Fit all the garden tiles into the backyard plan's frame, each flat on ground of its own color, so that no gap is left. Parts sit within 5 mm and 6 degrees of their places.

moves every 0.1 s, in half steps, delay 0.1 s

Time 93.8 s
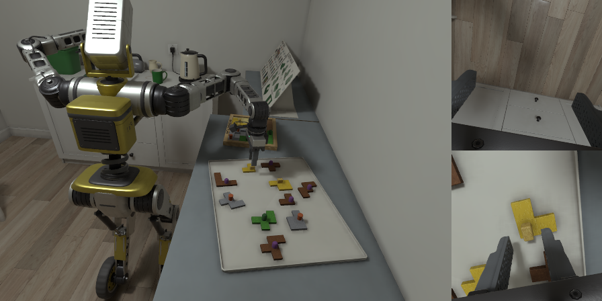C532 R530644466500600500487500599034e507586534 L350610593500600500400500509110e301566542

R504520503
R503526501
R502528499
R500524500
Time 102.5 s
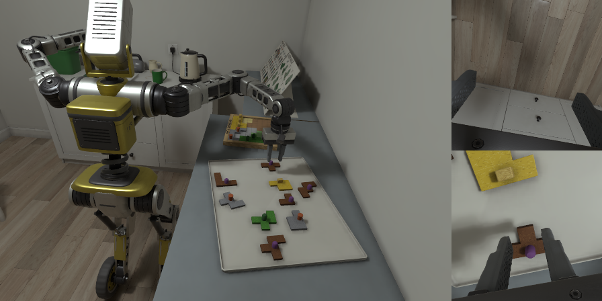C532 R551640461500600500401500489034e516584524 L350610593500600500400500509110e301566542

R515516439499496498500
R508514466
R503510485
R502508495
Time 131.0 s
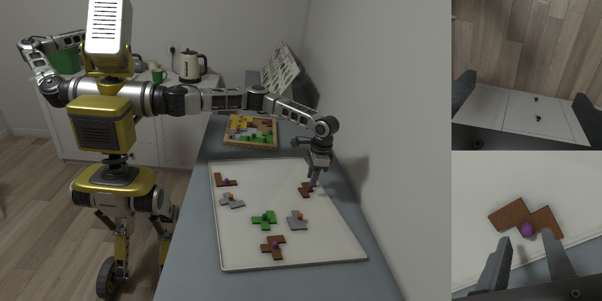C532 R581644439500600500509500600034e532588491 L350610593500600500400500509110e301566542

hold
hold
R501510502
R501520502500498500500
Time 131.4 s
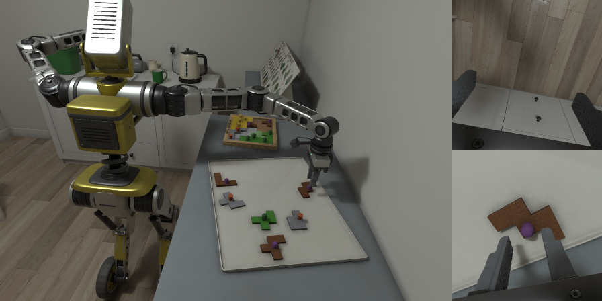C532 R581645439500600500509500600034e532588491 L350610593500600500400500509110e301566542

R500526500
R500528500500498500500
R500524500
R500518500
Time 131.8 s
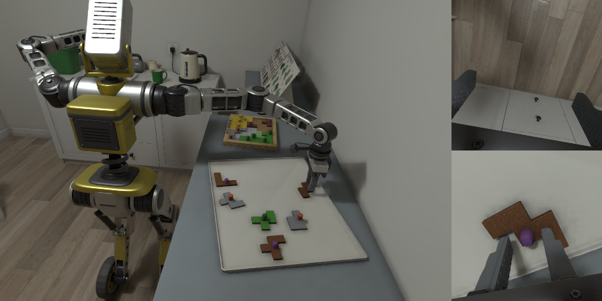C532 R581650439500600500507500600034e532589491 L350610593500600500400500509110e301566542

hold
hold
R500500500500500500466
R500500500
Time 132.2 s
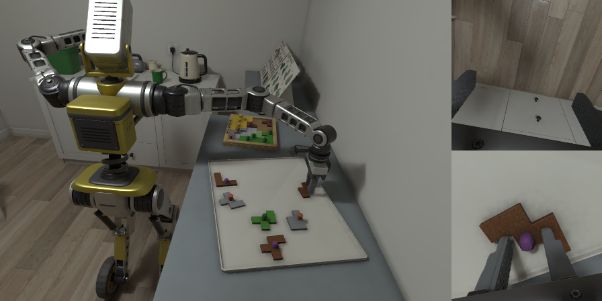C532 R581652439500600500507500600034e532589491 L350610593500600500400500509110e301566542

hold
hold
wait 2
R500486500
R500468500
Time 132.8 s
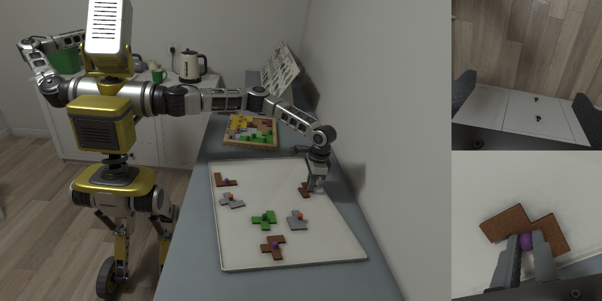C532 R581652439500600500507500600014e532589491 L350610593500600500400500509110e301566542

R500452504
R499444510500498500500
R493450529500492500500
R488462552500484500500
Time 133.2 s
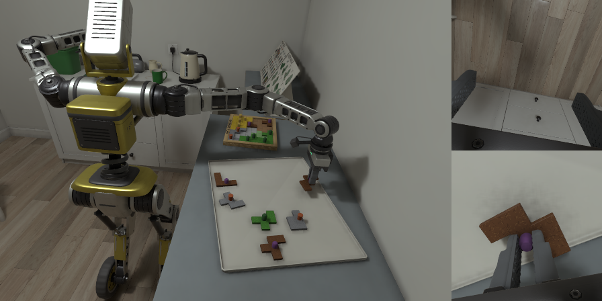C532 R581642440500600500507500600014e531588492 L350610593500600500400500509110e301566542

R483480580500476500500e481506572
R480494600501470502500
R477502611499468503500
R477502615500466500500
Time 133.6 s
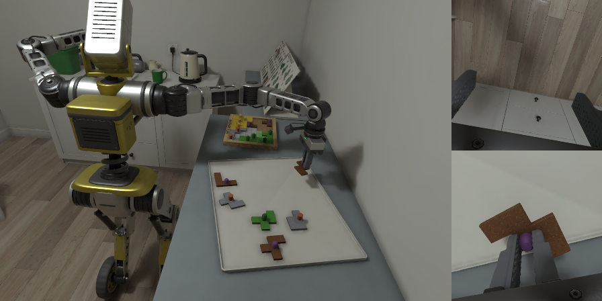C532 R577637456500600500490500599014e527588507 L350610593500600500400500509110e301566542

R475500616500466500500
R474500615501466502500
R476500614501466502500e442506564
R477500615501466502500e442508560
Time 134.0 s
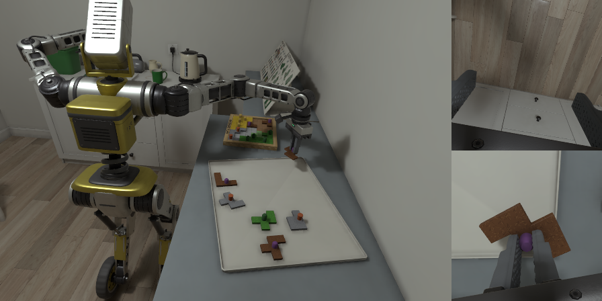C532 R572637482500600500465500594014e515588526 L350610593500600500400500509110e301566542

R475500616500466500500
R475500616500466500500
R477500615500466500500
R477500615501466502500
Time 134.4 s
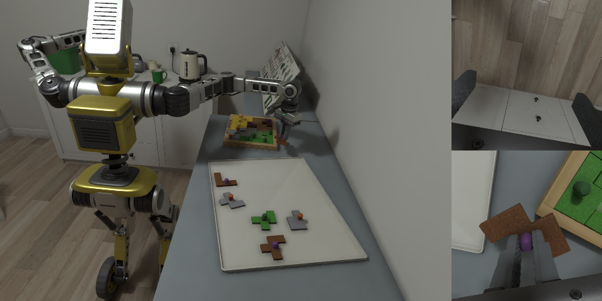C532 R566638507500600500441500581014e501590538 L350610593500600500400500509110e301566542

R477500615503466501500
R476500614502466499500
R477500615500466500500
R476500614500466500500
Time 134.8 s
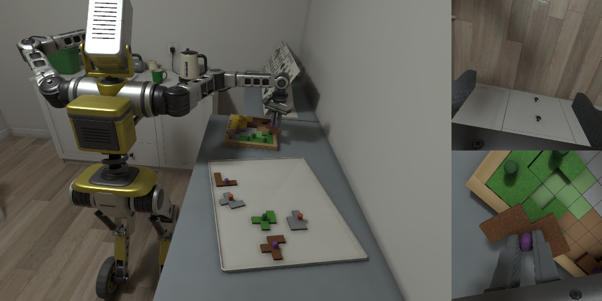C532 R561638533500600500422500563014e490589545 L350610593500600500400500509110e301566542

R477500604501468502500
R480500589503474501500
R486508562502482499500
R492514536500490500500
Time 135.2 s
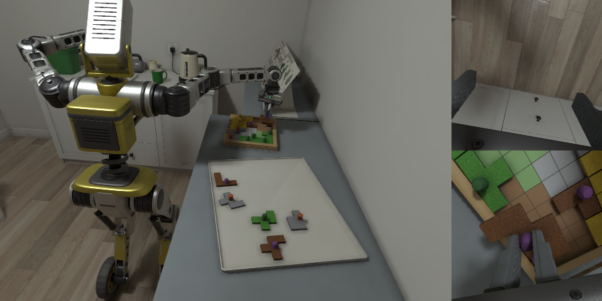C532 R556638555499600500410499543014e485588547 L350610593500600500400500510110e301566542

R498522517500494500500
R500526504
R500526500
R501524497
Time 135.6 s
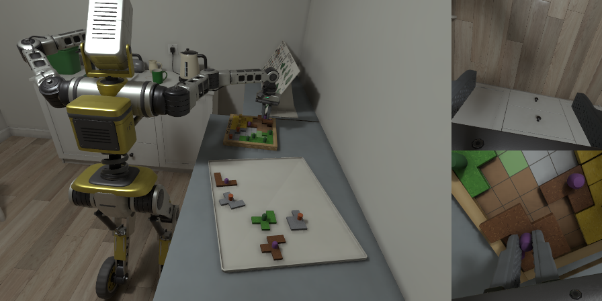C532 R555641560500600500407500538014e484590548 L350610593500600500400500510110e301566542

R502520499
R500514500
hold
hold
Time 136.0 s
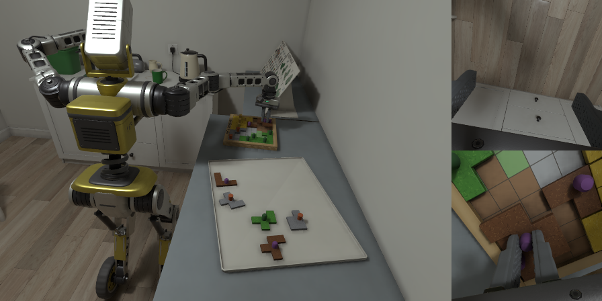C532 R555646560500600500408500538014e484593547 L350610593500600500400500509110e301566542

hold
R500502500
hold
R500506500
R500508500
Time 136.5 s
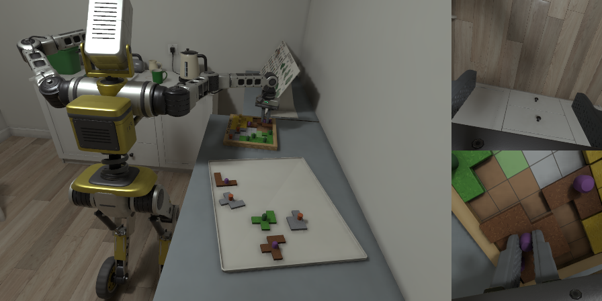C532 R555647560500600500408500538014e484593547 L350610593500600500400500509110e301566542

R502512499
R503512501
hold
R500502500
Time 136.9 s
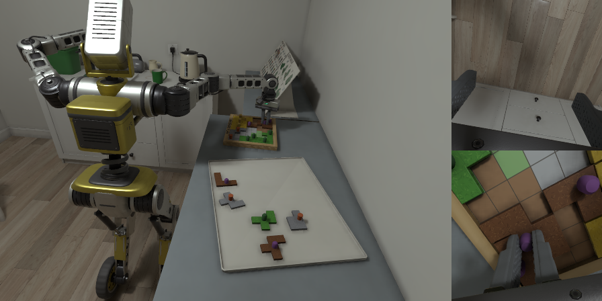C532 R555649560500600500407500538014e484594547 L350610593500600500400500509110e301566542

hold
hold
R500502500500500500510
R500502500500500500508
hold
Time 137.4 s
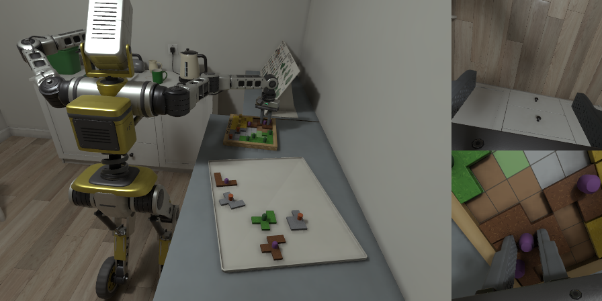C532 R555649560500600500407500538024e484594547 L350610593500600500400500509110e301566542

hold
R500494500
R500486500
R499474498
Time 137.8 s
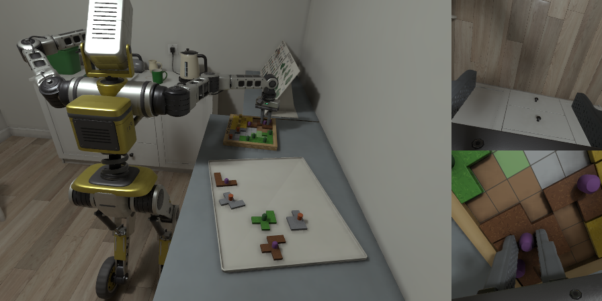C532 R555649560500600500407500538022e484594547 L350610593500600500400500509110e301566542

R500464496500502500500
R501462481500504500500e503490501
R503470460500508500500
R503482435500514500512
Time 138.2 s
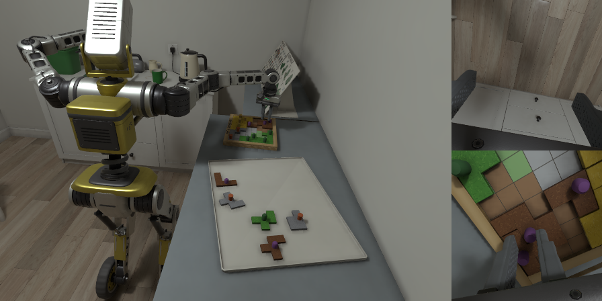C532 R555642559500600500408500539022e484591547 L350610593500600500400500509110e301566542

R504492411500518500500
R504498395500520500500
R505502385500522500500
R504502383498522501500
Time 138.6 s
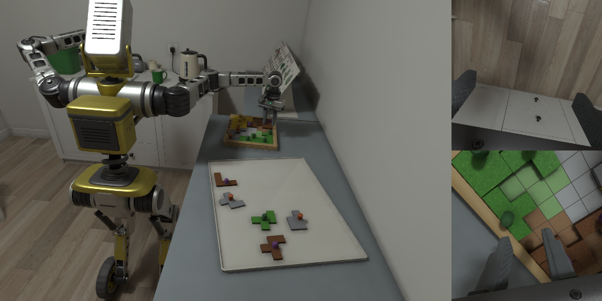C532 R556640537500600501415500552034e484591547 L350610593500600500400500509110e301566542

R504500383498522501500
R505500385500522500500
R505500385500522500500
R505500385498522501500
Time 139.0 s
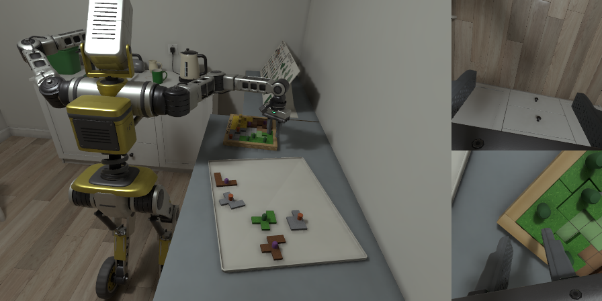C532 R557640511500600501425500566034e492591544 L350610593500600500400500510110e301566542

R505500385498522501500e556504465
R505500385500522500500e562510455
R505498385500524500500e562504450
R507500384497524499500
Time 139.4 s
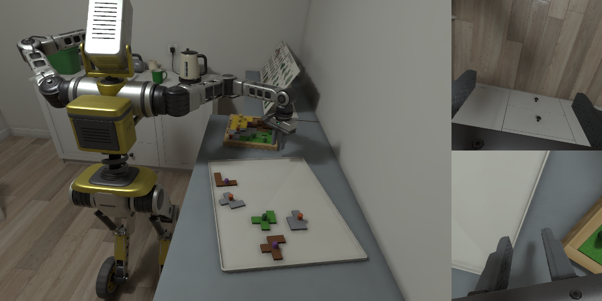C532 R559639486500600501437499578034e504592536 L350609593500600500400500510110e301566542

R505502385498522501500
R505500385500522500500
R505500385500522500500
R505500385499522498500
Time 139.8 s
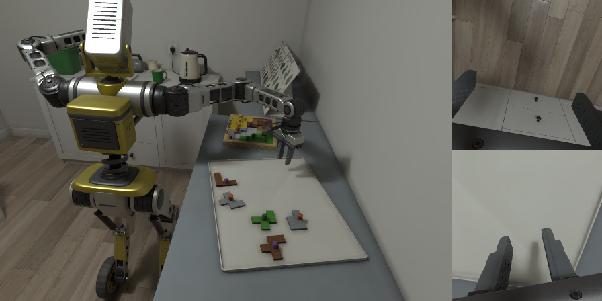C532 R560640460500600501452499588034e518591522 L350610593500600500400500509110e301566542

R505500385499522498500
R505500385498522501500
R505498385498522501500
R505500385499522498500
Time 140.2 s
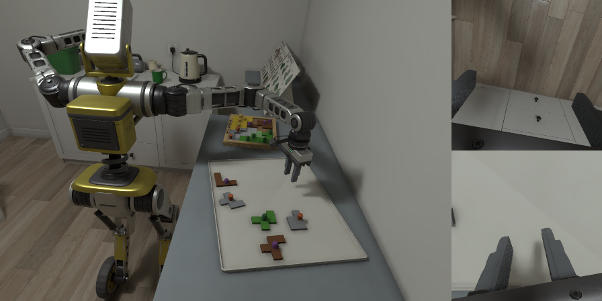C532 R561640435499600500467499595034e529589502 L350610593500600500400500509110e301566542

R505504385499522498500
R505508392500522500500
R504512404500520500500
R504514425499514498500
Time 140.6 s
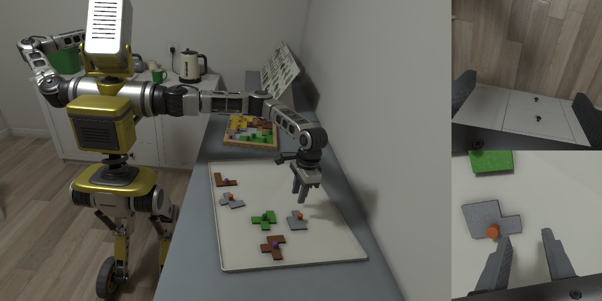C532 R562641411499600501484499599034e533588479 L350610593500600500400500509110e301566542

R503514451499510498500
R503512476
R502510492
R501506497
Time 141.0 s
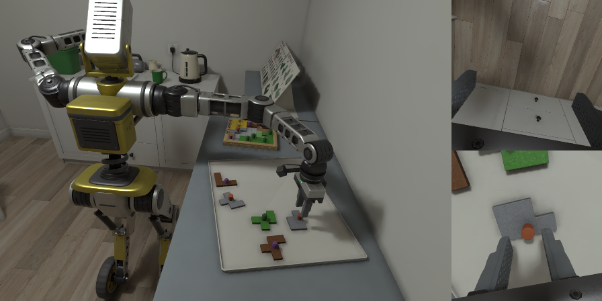C532 R563644401500600501490499599034e532589466 L350610593500600500400500509110e301566542

R500502500
hold
hold
R501510502
R502520504
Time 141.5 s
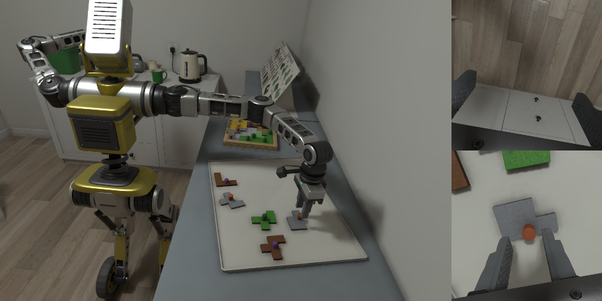C532 R563644401500600500490500599034e532589466 L350610593500600500400500509110e301566542

R502526504
R501528502
R500524500
R499518498
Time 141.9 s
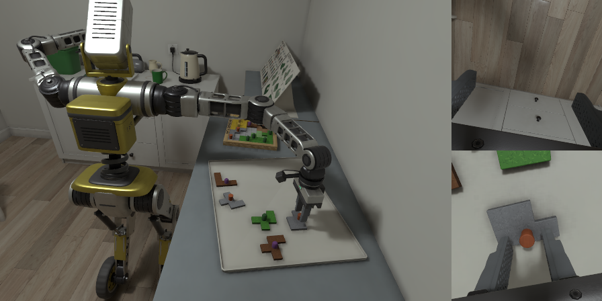C532 R563650402500600500490500599034e532589466 L350610593500600500400500509110e301566542

hold
hold
R500500500500500500466
hold
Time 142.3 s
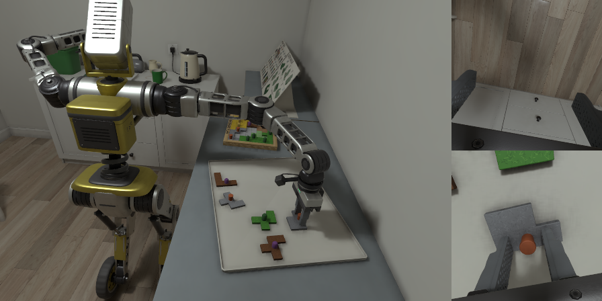C532 R563652402500600500490500599034e532589466 L350610593500600500400500509110e301566542

hold
hold
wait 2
R501486502
R501468502
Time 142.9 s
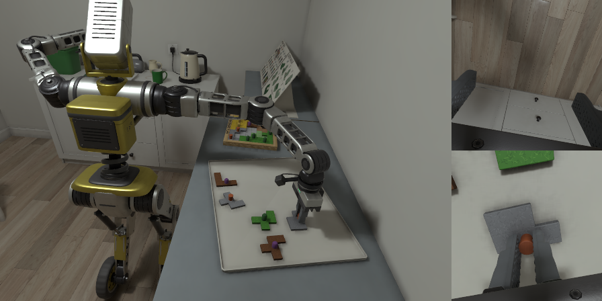C532 R563652402500600500490500599015e532589466 L350610593500600500400500509110e301566542

R497452504500498500500
R496444509500494500500
R494450531500482500500
R490462556500468500500
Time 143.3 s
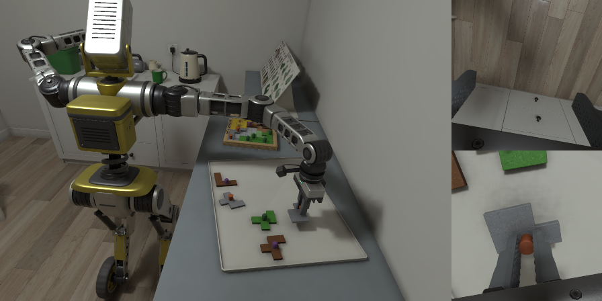C532 R563644402500600500489500599015e532589468 L350610593500600500400500509110e301566542

R485480584500450500500e503506592
R480494605500438500500e494512609 Le500502500
R476500618501432502500
R474500622499428503500
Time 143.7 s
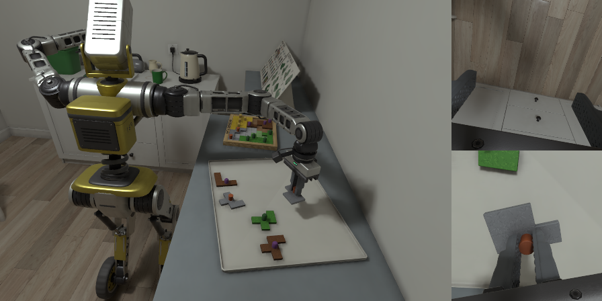C532 R559637420501600500454501589015e532590487 L350610593500600500400500509110e301566542

R474502622501426502500
R474502624501426502500e454512607
R474500624501428502500e443514607
R474500624501428502500e434508600
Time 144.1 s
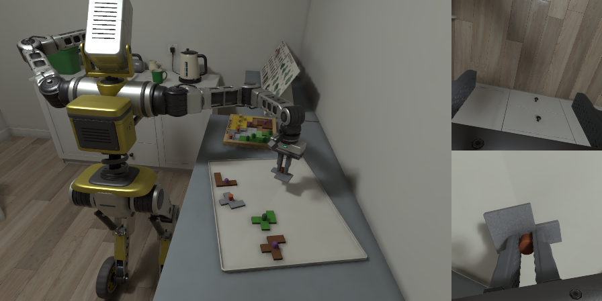C532 R554637447500600500414500552015e524592512 L350610593500600500400500509110e301566542

R474502624501428502500e425482596
R476500623501428502500e418476588
R475498621500428500500
R475500621500428500500
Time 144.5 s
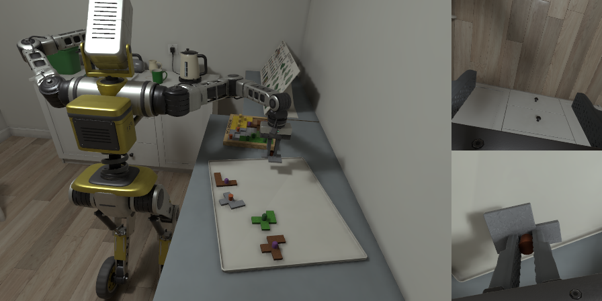C532 R548637474500600500400500499015e508590533 L350610593500600500400500509110e301566542

R476500623501428502500
R474500624501428502500
R476500623500428500500
R475500621500428500500
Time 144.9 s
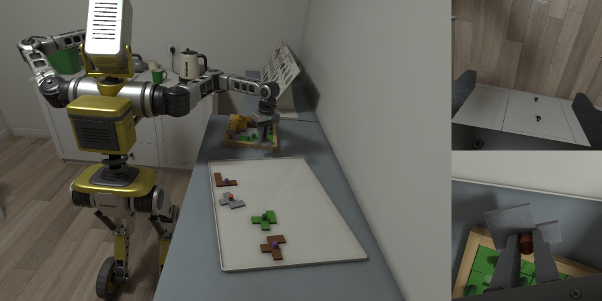C532 R542637501499600500416499447015e487590546 L350610593500600500400500509110e301566542

R475500621501428502500
R477500620501430502500
R478500610502436499500
R480502593502444499500
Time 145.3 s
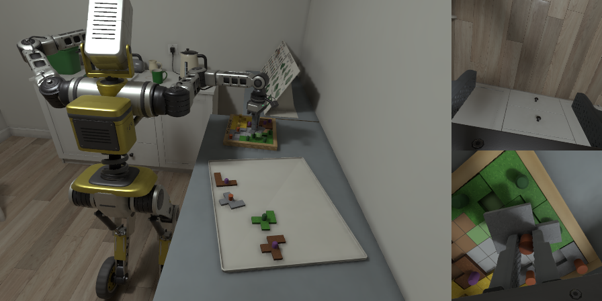C532 R537637527499600499456499410015e469590551 L350610593500600500400500509110e301566542

R486508565501462502500
R492514539501478502500
R498522517502490499500
R500526504
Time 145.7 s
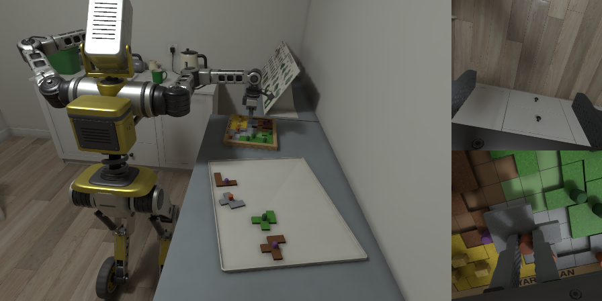C532 R533639543499600499486499401015e463591552 L350610593500600500400500510110e301566542

R499526498
R500524500
R500520500
R500514500
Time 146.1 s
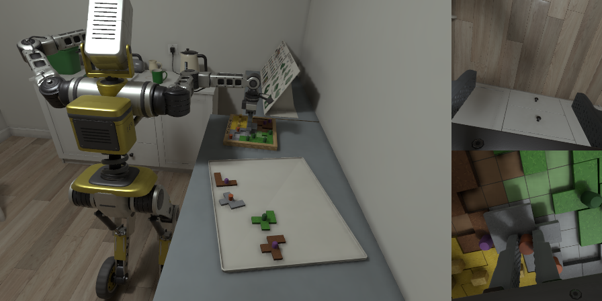C532 R533645543500600500487500401015e462593552 L350610593500600500400500509110e301566542

hold
hold
hold
R502502499
R502504499
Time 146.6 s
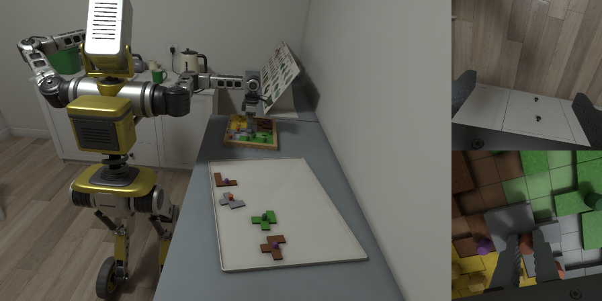C532 R533646543500600500487500401015e462594552 L350610593500600500400500509110e301566542

R500506500
R500508500
R498510501
R498512501
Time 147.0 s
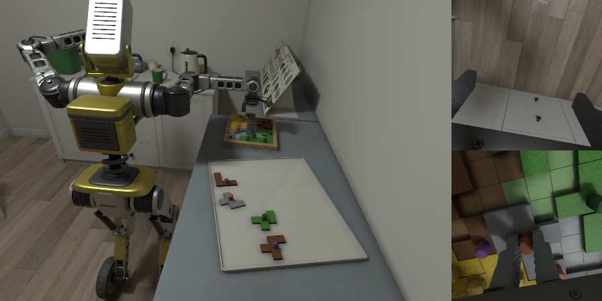C532 R534648543500600500487500401015e462595552 L350610593500600500400500509110e301566542

hold
R500504500
hold
hold
R500500500
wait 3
R500500500500500500510
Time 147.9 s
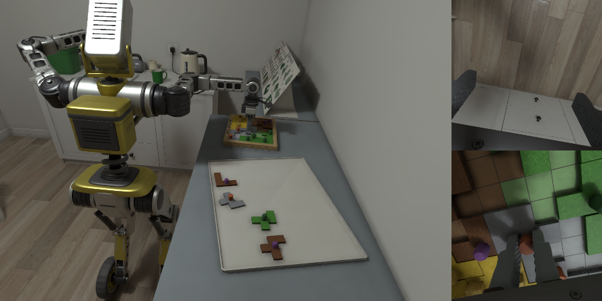C532 R533649544500600500487500401015e462596552 L350610593500600500400500509110e301566542

R500500500500500500508
hold
hold
R500498500
R500490500
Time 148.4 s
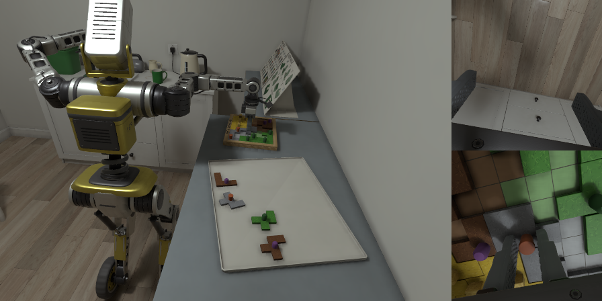C532 R533649544500600500487500401023e462596552 L350610593500600500400500509110e301566542

R499478498
R500468496
R501464486
R502468462
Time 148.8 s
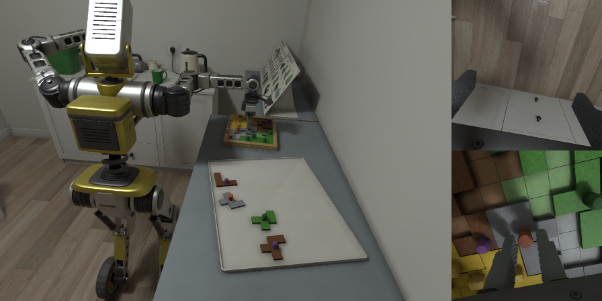C532 R533645543500600500487500401023e462594552 L350610593500600500400500509110e301566542

R502478437500500500511
R503490409
R503498389
R503500382
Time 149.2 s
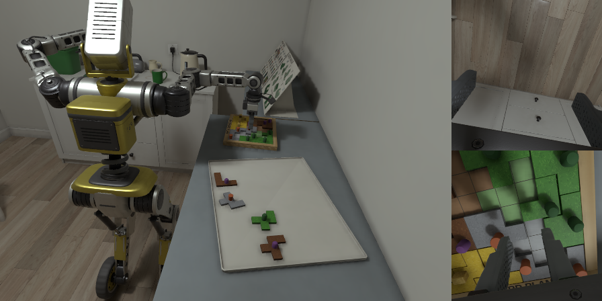C532 R534640530500600500487500401034e465591552 L350610593500600500400500509110e301566542

R504500379
R503500377
R503500377
R504500379498500501500
